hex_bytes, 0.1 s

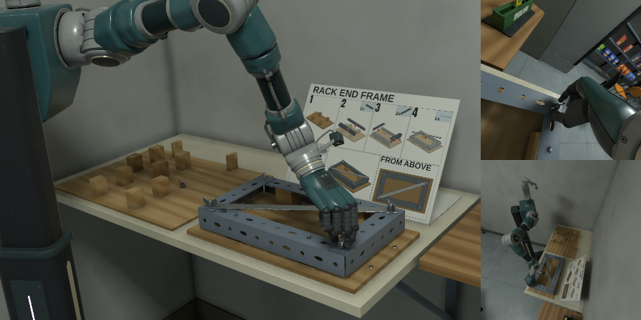R 154 557 1046, 2 100 -5, 58 -5 -82, 9, tips 15 32 124, 15 68 126, 6 43 74, -10 40 66, -21 39 60. Base. Camera 633, -3 34 94, 100 7 0

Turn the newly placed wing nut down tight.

80E8107FF7F4810836F0D7F27B98107FA81480E80180C80F8007FF81C8007F380E800800800
